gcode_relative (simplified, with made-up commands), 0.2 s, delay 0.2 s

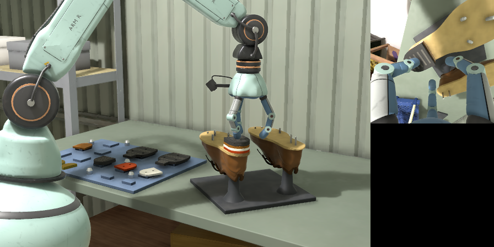R 359 -313 965, -4 0 -100, 100 -7 -4, 61, tips 0 -37 143, 34 19 146, -34 20 147. Base. Camera -780 -983 1295, 78 59 -23, 60 -80 -1

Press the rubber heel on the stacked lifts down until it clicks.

G91 G1 X-0.1 Y-0.4 Z9.0 A0.0 B0.0 C0.0 S64.1
M100 (thumb) 0.0 -1.1 1.6
